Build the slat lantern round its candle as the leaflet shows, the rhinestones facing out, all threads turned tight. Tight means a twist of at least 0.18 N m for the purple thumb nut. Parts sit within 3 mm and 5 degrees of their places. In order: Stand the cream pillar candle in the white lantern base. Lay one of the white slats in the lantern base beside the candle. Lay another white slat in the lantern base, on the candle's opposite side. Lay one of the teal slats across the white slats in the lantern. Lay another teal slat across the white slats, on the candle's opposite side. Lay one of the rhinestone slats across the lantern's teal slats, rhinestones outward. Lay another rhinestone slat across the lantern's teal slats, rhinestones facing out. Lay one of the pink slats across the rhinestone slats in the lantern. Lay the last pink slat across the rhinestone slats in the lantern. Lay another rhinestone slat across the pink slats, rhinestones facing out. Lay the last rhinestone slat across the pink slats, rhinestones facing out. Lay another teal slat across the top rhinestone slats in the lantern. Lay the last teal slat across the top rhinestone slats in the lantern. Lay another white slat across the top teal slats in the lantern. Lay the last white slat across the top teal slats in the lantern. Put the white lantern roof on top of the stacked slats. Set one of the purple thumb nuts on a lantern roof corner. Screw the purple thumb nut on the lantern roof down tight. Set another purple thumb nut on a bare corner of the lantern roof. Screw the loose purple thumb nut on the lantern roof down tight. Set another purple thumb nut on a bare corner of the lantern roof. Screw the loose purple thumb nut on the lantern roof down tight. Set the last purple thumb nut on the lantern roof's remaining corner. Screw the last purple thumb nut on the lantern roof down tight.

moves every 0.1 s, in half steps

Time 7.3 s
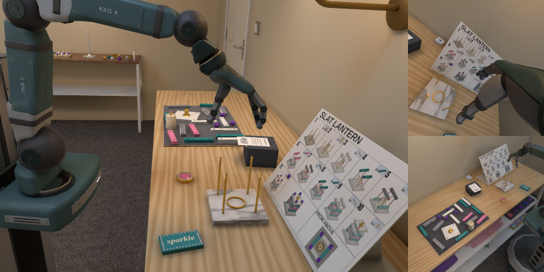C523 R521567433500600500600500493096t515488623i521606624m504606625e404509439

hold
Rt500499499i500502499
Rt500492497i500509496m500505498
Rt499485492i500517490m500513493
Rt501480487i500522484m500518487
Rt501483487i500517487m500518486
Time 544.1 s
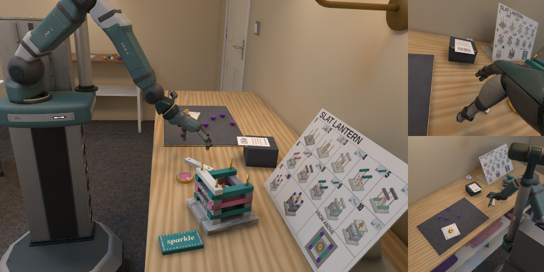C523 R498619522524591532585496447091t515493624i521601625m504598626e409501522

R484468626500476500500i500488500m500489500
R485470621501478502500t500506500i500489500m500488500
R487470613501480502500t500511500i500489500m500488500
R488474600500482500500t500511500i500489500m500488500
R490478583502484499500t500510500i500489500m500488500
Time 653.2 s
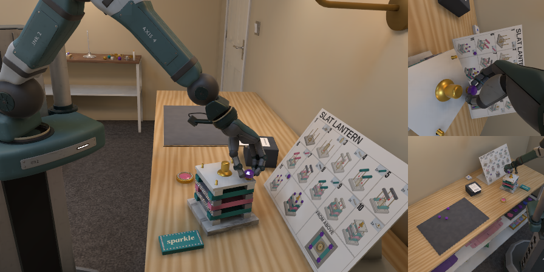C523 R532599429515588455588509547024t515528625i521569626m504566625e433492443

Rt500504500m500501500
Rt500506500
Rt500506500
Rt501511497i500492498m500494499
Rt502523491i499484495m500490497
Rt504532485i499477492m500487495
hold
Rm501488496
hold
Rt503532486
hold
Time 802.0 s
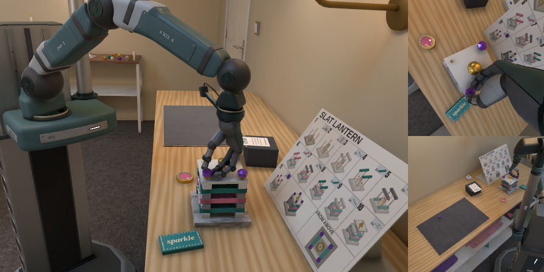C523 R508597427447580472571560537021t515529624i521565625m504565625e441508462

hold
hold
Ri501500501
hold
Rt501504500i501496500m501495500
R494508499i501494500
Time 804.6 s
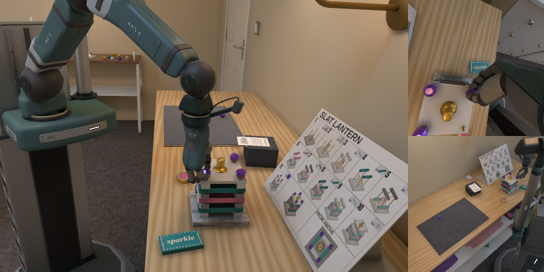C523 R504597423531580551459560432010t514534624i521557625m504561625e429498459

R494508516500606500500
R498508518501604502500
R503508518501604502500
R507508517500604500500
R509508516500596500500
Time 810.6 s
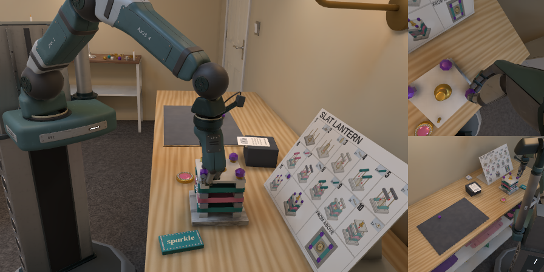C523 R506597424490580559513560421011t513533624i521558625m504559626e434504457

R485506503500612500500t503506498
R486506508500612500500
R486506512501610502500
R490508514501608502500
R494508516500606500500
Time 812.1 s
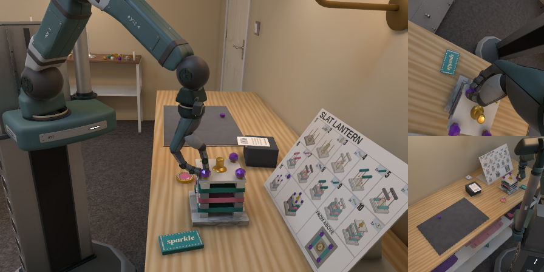C523 R502597427559580489421560516009t516535623i521559625m504561626e426494466

R503502498500498500500t499496501i500504500m500502499
R500500497500494500500t499493501i500506500m500504499
R499498496499484498500i500506501m500505500
R499496491499450498500t500494501
R501498484500416500500t500498500
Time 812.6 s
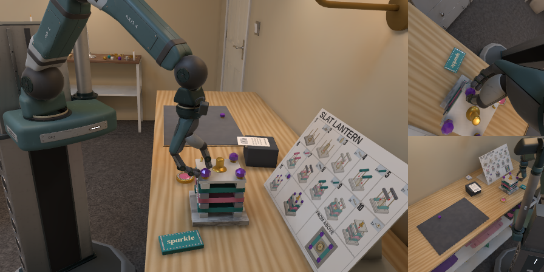C523 R502596426560580505421560493022t515528624i521565625m504566625e425493466

R503500480500402500500
R507500483500396500500
R511500485500394500500
R515500490500394500500
R517500490500392500500
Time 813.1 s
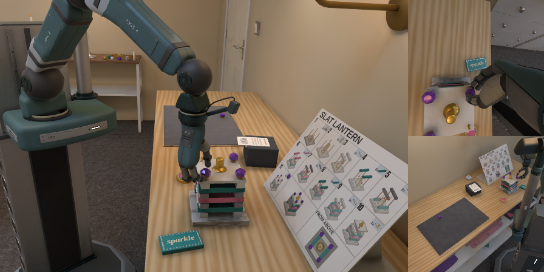C523 R504597424529580553461560431022t515528624i521566626m504566626e428497460

R518500494500388500500
R519500499500386500500
R520500503499386498500
R520500508499384498500
R515500511500386500500
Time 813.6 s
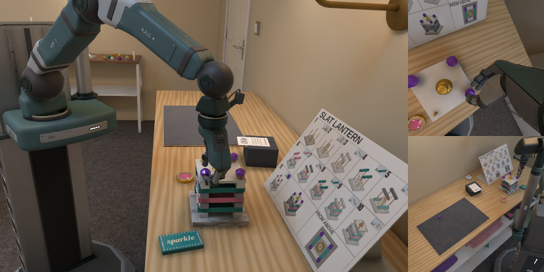C523 R507597424468580551542560432022t515528624i521566626m504566626e435505457

R511500512500406500500
R507500510500428500500
R506500508500438500500
R504500509500440500500
R503500510500440500500
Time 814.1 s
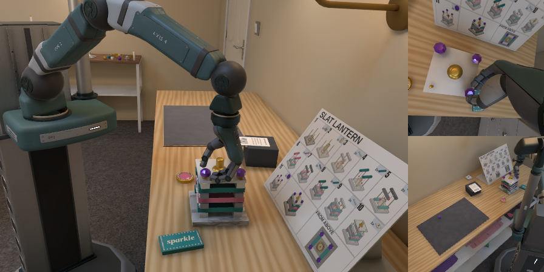C523 R508597426443580520575560473022t515528624i521566626m504566626e440509458

R501500512500440500500
R500500510500440500500
R500500510500440500500
R498500511500442500500
R497500510500442500500
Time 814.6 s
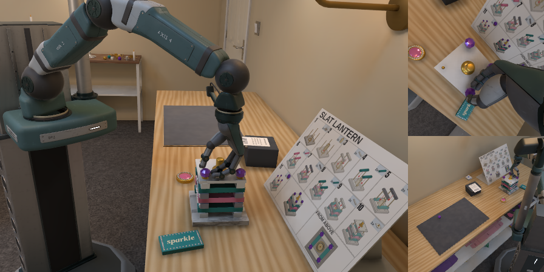C523 R507597427441580487578560517022t515528624i521566626m504566626e441508461

R496500508500440500500
R494500509500444500500
R497500507500466500500
R500498503500488500500
Ri501500500
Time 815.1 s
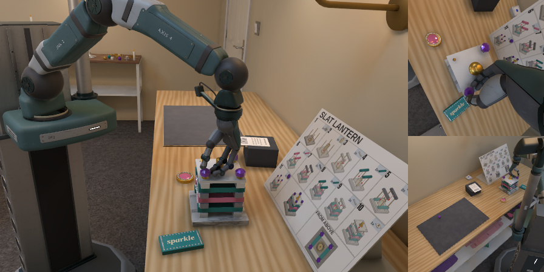C523 R507596428449580469569560541022t515528624i520565625m504566626e440506463

hold
R497502502t500504501i501495500m500494500
R493506500
R492510499t500504500i500495500m500494500
R492510499t500506500i500500499m500494500
R492510499501502502500t500506500i500501500m500494500
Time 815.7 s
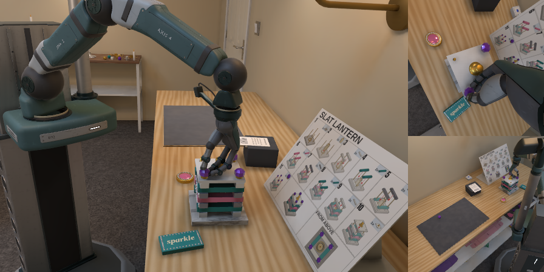C523 R507597428449580468569560541012t515533625i521561626m504559626e440506463

R493508497501504502500t500501500m500494500
R495510496501510502500t500499499m500493499
R497508495501526502500t500506498i500497499m501497498
R497506492501546502500t501511497i500495498
R498506487501576502500
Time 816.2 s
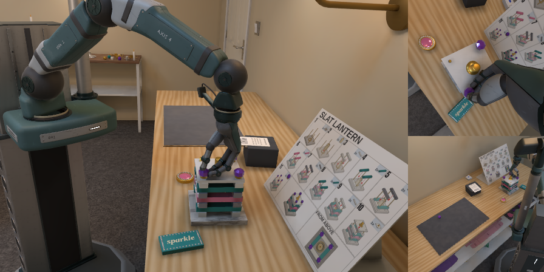C523 R507597427444580479575560528010t515533625i521561625m504557626e440507462

R498506484501604502500t501509498
R496506483500616500500t502509498i500498500m500496498
R491506484500620500500
R490506485500620500500
R489508488500618500500
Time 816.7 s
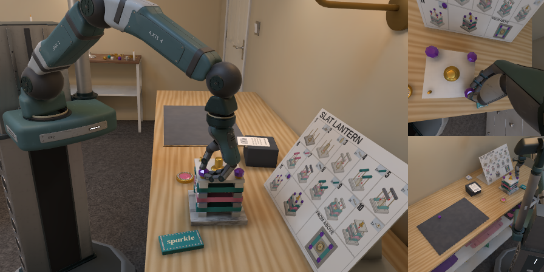C523 R506597425453580537563560451009t513535624i521559625m504558626e438507457

R487506492500616500500
R485506496500616500500
R486508500500614500500t505508498i500498499
R485508503501614502500
R486508508501612502500t503508498
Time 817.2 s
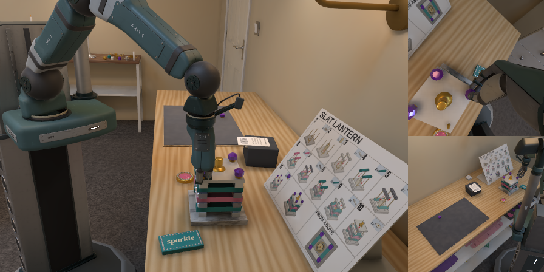C523 R504597424509580560489560421007t513536624i521557624m504559626e431500458

R489508513500610500500
R492508516500608500500
R496508515501606502500
R500510517501604502500
R504510517500604500500
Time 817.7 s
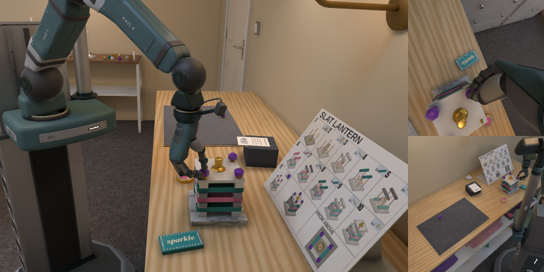C523 R502597425554580526428560465006t513537624i521557624m504560626e426495463

R506510515500604500500
R509510513500596500500
R510510507500562500500
hold
R512510496500506500500
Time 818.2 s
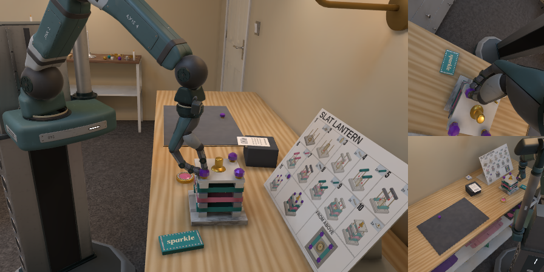C523 R501597427559580489422560515006t514537624i521558624m504560626e426493466

hold
R509510496t501505498i500499500
R508506497t501502499i500501500m501496498
R503504498500500500500t501496500i500505501m500501499
R500502497500494500500t501491501i500507501m500505499
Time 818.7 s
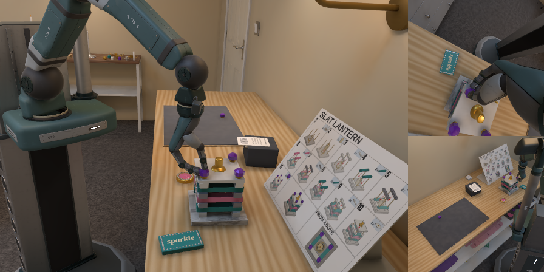C523 R501597427559580489421560515008t514537624i521560624m504561626e426493467

R498498494500482500500t501491501i500506501
R497498490500450500500t501492501m500504500
R501498484500418500500t500497500
R504500482500402500500
R509500481499396498500t500501500
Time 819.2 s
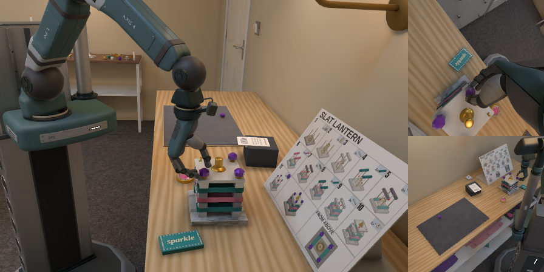C523 R502597425556580521425560472023t515528624i521565625m504565625e425494464

R511500485499394498500
R514500488500392500500
R516500491500390500500
R518500494500390500500
R520500500500388500500
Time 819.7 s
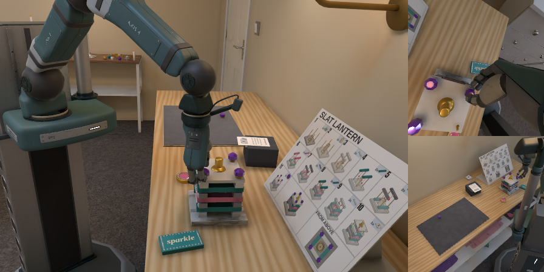C523 R504597424511580559484560422022t515528625i521565625m504565625e430500458

R521500502499386498500
R520500508499384498500
R515500511500386500500
R511500512500406500500
R507500510500428500500
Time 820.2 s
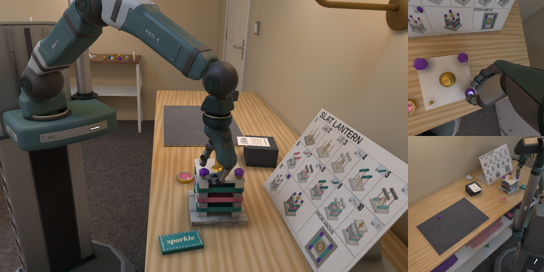C523 R507597425456580541558560445022t515528625i521565625m504565625e437507457

R504500509500438500500
R504500509500440500500
R504500509500440500500
R501500509500440500500
R500500510500440500500
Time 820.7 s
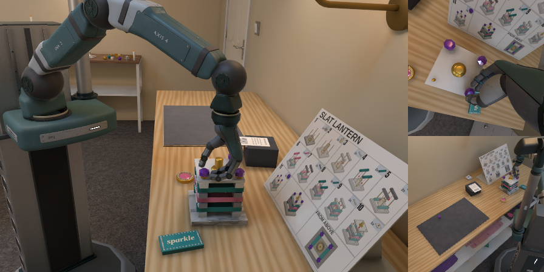C523 R507597426441580510579560486022t515528625i521565625m504565625e440508459

R498500511500440500500
R498500511500440500500
R497500510500442500500
R495500511500442500500
R497498510500444500500
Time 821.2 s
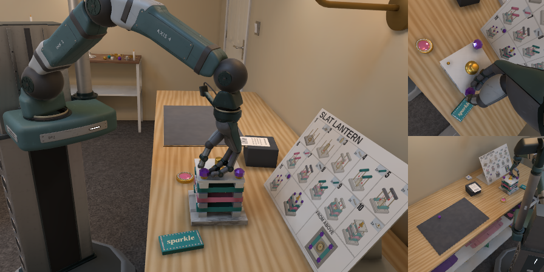C523 R506597428445580477574560530022t515528625i521565625m504565625e440506462

R496500505500464500500
hold
R497502502
hold
R497504502t500505500i501495500m500495500
R493508500
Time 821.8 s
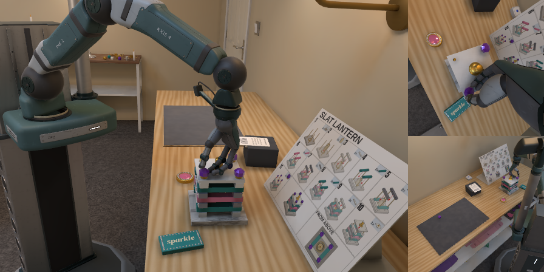C523 R507596428449580469569560541020t515529625i521564625m504564625e439506463

R490510500t500505500i501495500m500495500
R490510500t500505500i500501500m500495500
R492510499501502502500t500505500i500501500m500495500
R492510499501504502500t500505500m501500500
R492510499502510503500t500503499i500498499m501498499
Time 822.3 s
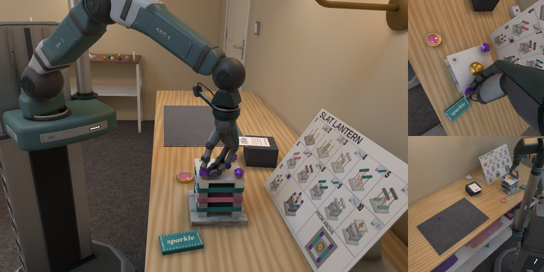C523 R506597428449580469570559540009t516536625i521561625m504559626e439505463

R492510496502526503500t500506498i500495499m501497499
R495510493501542502500
R494508492501554502500t501507498
R493508490501560502500m500497499
R492508489501562502500
